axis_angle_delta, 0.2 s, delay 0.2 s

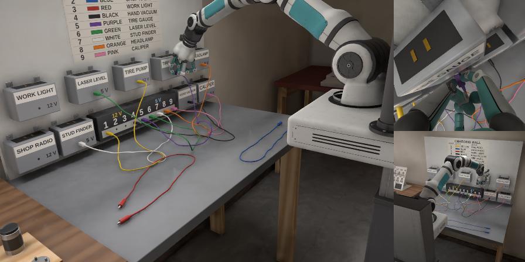R 869 -152 239, 56 0 -83, -83 -1 -56, 39, tips 0 28 99, 11 1 144, 16 22 109, -16 22 108, -14 1 146. Base. Camera -159 949 526, 60 -71 -36, -78 -63 -5

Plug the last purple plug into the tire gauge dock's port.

position: 0.1 -0.1 0.3; rotation: -0.08 -0.99 -0.09 0.2; gripper: 3.9; thumb: 0.0 0.0 0.1; index: -1.0 -0.3 -0.4; middle: 0.0 0.0 0.0; ring: 0.0 0.0 0.0; little: 1.2 -0.1 -0.6
base: 0.0 0.0 0.0
